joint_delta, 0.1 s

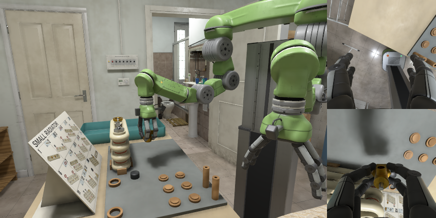R joints 13 -24 82 55 122 146 31, 463 -282 157, 1 1 -100, 21 98 1, 21, tips 19 -18 145, 18 18 145, -18 18 145, -18 -18 145. L joints 8 -25 90 53 74 -164 156, 461 252 210, 0 0 -100, 0 -100 0, 126, tips 18 74 147, 18 -74 147, -18 -74 147, -18 74 147. Torso joints 835. Base. Camera 925 391 458, -62 -75 -21, -77 64 -2

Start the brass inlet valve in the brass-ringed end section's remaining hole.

R582483593435464542194486t500514494i500478491m500480492r500522491 L500499499502499500500500 B500500500
